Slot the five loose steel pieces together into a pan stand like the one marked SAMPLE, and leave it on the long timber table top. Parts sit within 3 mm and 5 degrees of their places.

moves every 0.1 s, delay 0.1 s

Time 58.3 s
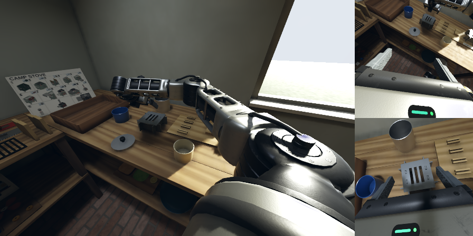C532 R459574399523570567594500467110e516534345 L427528257500561579600505496110e392542173 E449533

hold
hold
hold
hold
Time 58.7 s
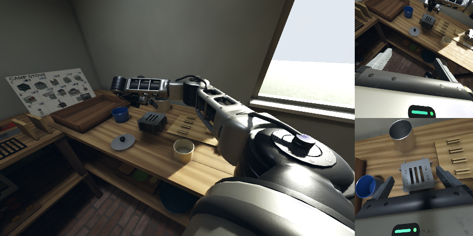C532 R459574399523570567594500467110e516534345 L427528257500561579600505496110e392542173 E449533

hold
hold
hold
hold
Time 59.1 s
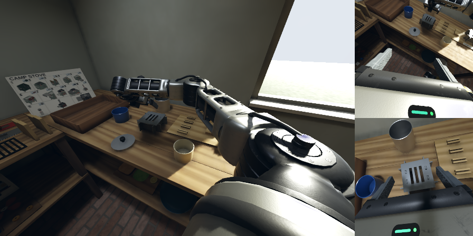C532 R459574399523570567594500467110e516534345 L427528257500561579600505496110e392542173 E449533

done
